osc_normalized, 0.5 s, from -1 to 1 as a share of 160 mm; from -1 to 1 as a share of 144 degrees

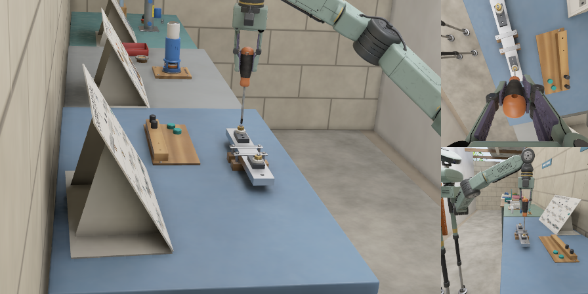R 706 -345 239, 0 0 -100, 97 -25 0, 30. Base. Camera 1107 1437 681, -18 -92 -35, -98 17 7

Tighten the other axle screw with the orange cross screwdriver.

[-0.007, -0.006, -0.030, 0.001, -0.001, 0.302, 1.00, 0.000, 0.000, 0.000]
